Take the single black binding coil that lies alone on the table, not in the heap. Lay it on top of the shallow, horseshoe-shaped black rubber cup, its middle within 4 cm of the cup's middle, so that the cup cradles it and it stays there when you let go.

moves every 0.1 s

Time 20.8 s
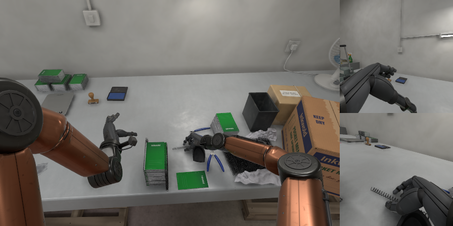C543 R518687390439579491487501599012t514522604i513556605m506536559r491534553e584614312 L458623367541549577571536439080t513510603i518411604m503411605r489410602e439542294

R500501500t499502500i500498500m500500499r500501499
hold
hold
R500501499t499503499i500498500
hold
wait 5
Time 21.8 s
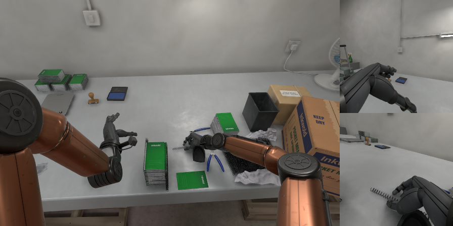C543 R518687390439579491487501599007t513526604i513554605m506536559r491535552e584614312 L458623367541550577571536439080t513510603i518411604m503411605r489410602e439542294

hold
hold
hold
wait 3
R500500499t500502500i500497499
Rm500500499r500500499
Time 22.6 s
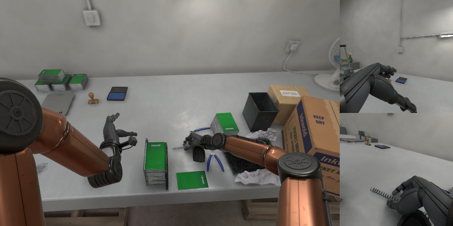C543 R518687390439579491487501599006t513526604i513553604m506536559r491535552e584614312 L458623367541550577571536439080t513510603i518411604m503411605r489410602e439542294

hold
Ri500499500r500500499
Rr500500499
Rt500501500i500499500
hold
Rm500501499
Rt500501500i500499500
hold
Ri500499500
Rt500501500i500499500
R500498500
R501492499t499500500i500500501m500499501
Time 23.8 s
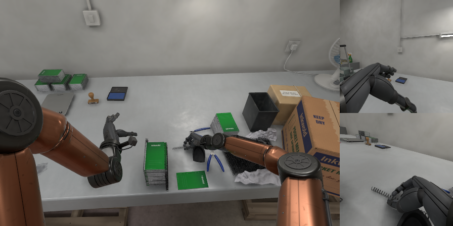C543 R518687390439579491487501599003t514529604i513550604m506537557r491535551e584613312 L458623367541550577571536439080t513510603i518411604m503411605r489410602e439542293

R502486498r500500501
R505479497500501500500i500499500
R510476495500502499500t500498501i499500500m500500504r500499503
R517477491500503499500t500502501i500496500m500500505r500499504
R516484491500503499500
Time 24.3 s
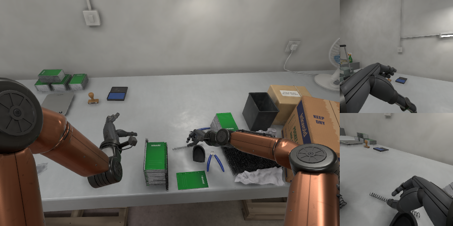C543 R523677388440579492490502599003t513528604i513550605m506536561r491534553e588601310 L458623367541549577571536439080t513510603i518411604m503411605r489410602e439542293

R509493496t500505500i501496500
Rt500505500i501495500
R499500500t500505500
Rt500505500i500496500
R500500500t500501499i500499499
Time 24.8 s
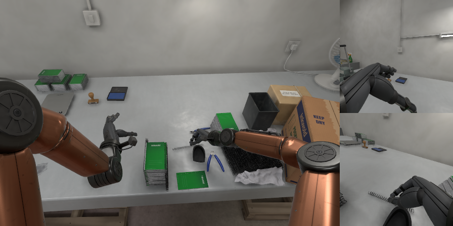C543 R525675387440580493491501600000t513534605i514545606m506536562r491534555e589599309 L458623367541550577571536439080t513510603i518411604m503411605r489410602e439542293

R498503502500499500500t500497500i500502500
R495507503500498500500t500491500i499509500
R494508504500497501500t500487500i499513500
R494508504500496501500t500489500i499512500
R495509504500497501500
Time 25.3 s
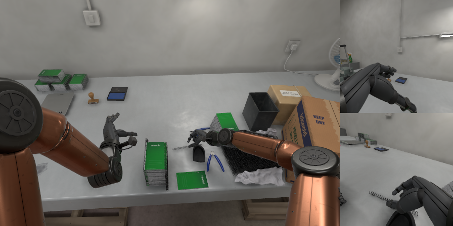C543 R523678388439579490487502599010t513523605i513556605m506536562r491534555e588605310 L458623367541550577571536439080t513510603i518411604m503411605r489410602e439542293

R494509504500497501500
R494509503
R495510502500498500500
R495510501
R496510501
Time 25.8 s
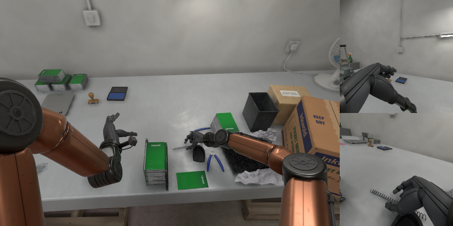C543 R520684390439579488483502598015t513520605i513559606m506536562r491534555e585613311 L458623367541550577571536439080t513510603i518411604m503411605r489410602e439542293

R497510500
R498509500
R498506499
hold
hold
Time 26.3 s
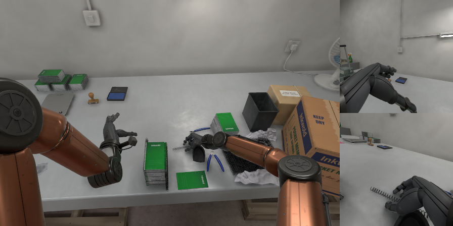C543 R519687390439579489483501599014t513520605i513558605m506536562r491534555e584616311 L458623367541549577571536439080t513510603i518411604m503411605r489410602e439542294

Rt499506500i499495500
hold
Rt499506500i500494500
Rt500506500i501493500
Rt500505500i501493500
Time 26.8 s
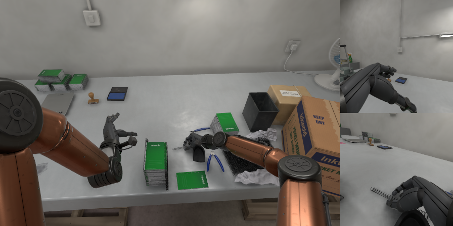C543 R519687390439578489483501599005t513527605i513552606m506536562r491534555e584616311 L458623367541549577571536439080t513510603i518411604m503411605r489410602e439542294

Rt499506500i500493500
Rt499506499i500493499
Rt499503499
Rt500504498i501494498m500500499r500500499
Rm500500498r500500498
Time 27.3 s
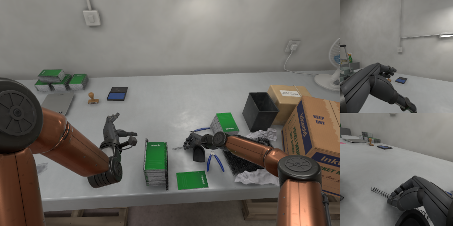C543 R519687390439578489483501599000t513530605i513549606m506536562r491534554e584616311 L458623367541549577571536439080t513510603i518411604m503411605r489410602e439542294

hold
Rm500500498
hold
R500502499
R501497498
R502490498
R504481498500501500500m500500499r500501499
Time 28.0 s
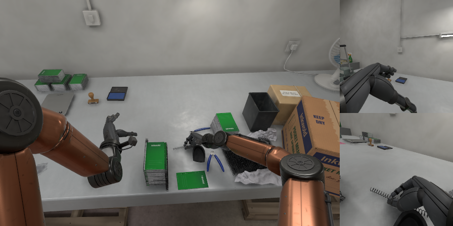C543 R519684390439579488483501599000t513530604i513548606m506536560r491534553e585614311 L458623367541550577571536439080t513510603i518411604m503411605r489410602e439542293

R507476496500502500500
R515476492500504499500
R523479489500505499500
R526486487500506499500
R524493487500506499500
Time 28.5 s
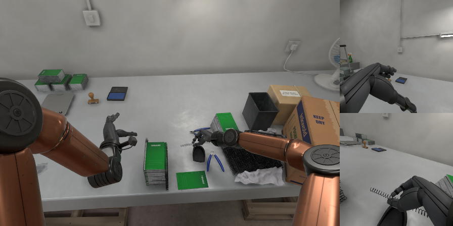C543 R529674385440580494492501600000t513530604i513548606m506536559r491535552e592599307 L458623367541549577571536439080t513510603i518411604m503411605r489410602e439542294

R521499489500505499500
R517502491500504499500
R510502494
R503500498
hold
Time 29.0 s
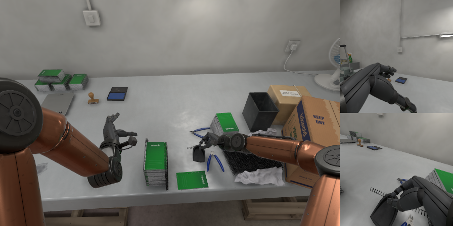C543 R535675382440580497496501600000t513530604i513548606m506536559r491535552e596595303 L458623367541550577571536439080t513510603i518411604m503411605r489410602e439542294

R500500500
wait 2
R497504501500501501500
R495509502500502501500
R495512502500502501500
R496512501500502500500
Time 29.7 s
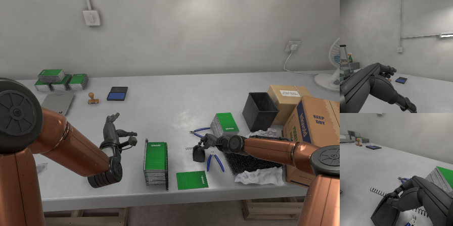C543 R534678382439579498498501600000t513530604i513548606m506536559r491535552e594597305 L458623367541550577571536439080t513510603i518411604m503411605r489410602e439542293

R498510500
R500507500
hold
R500501500
hold
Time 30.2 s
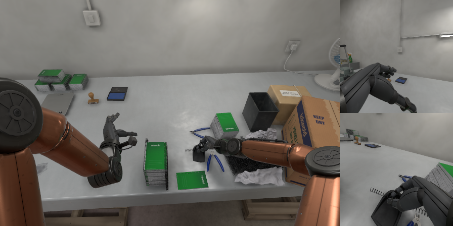C543 R533681383440580498499501600000t513530604i513548606m506536559r491535552e593599306 L458623367541550577571536439080t513510603i518411604m503411605r489410602e439542294

hold
R500499500t500503499i500497499
Rt500501500i500499500
R500498500t500499500i500501500
R500497500t500497500i500503500
R500492500t500495500i500505500
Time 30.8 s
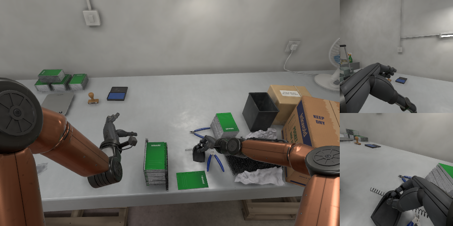C543 R533681383440580498499501600003t513528605i513550606m506536559r491535552e593598306 L458623367541550577571536439080t513510603i518411604m503411605r489410602e439542293

R500486499t500484500i500516499m500500502r500500501
R501478498t500480500i500521499r500499502
R504472496r500499503
R511466492m500500502
R517464487
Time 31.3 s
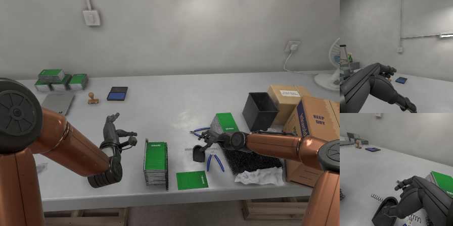C543 R536668381440580499499501600033t513508605i513571605m506536561r491534555e596588302 L458623367541550577571536439080t513510603i518411604m503411605r489410602e439542293

R519465484
R518468485
R516472487
R513478489
R507487494i499500500
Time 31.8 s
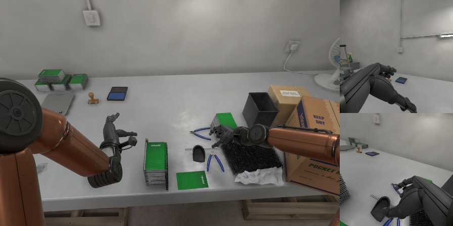C543 R544652374440580499499501600035t513507605i513572605m506536562r491534555e602576291 L458623367541549577571536439080t513510603i518411604m503411605r489410602e439542294

R502495498
hold
hold
hold
hold
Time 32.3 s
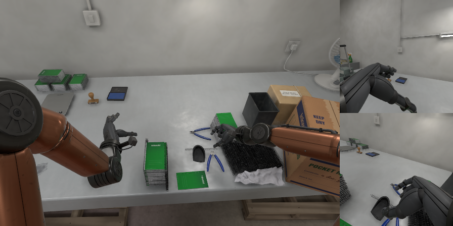C543 R545651373440580498499501600035t513507605i512572605m506536562r491534555e603576290 L458623367541550577571536439080t513510603i518411604m503411605r489410602e439542294

hold
hold
hold
hold
hold
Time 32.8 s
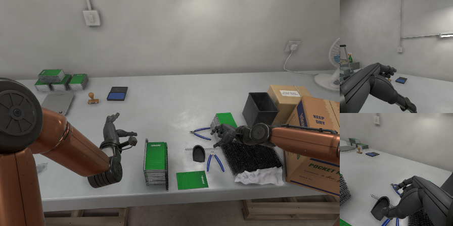C543 R545651373440580498499501600035t513507605i512572605m506536562r491534555e603576290 L458623367541550577571536439080t513510603i518411604m503411605r489410602e439542294

done
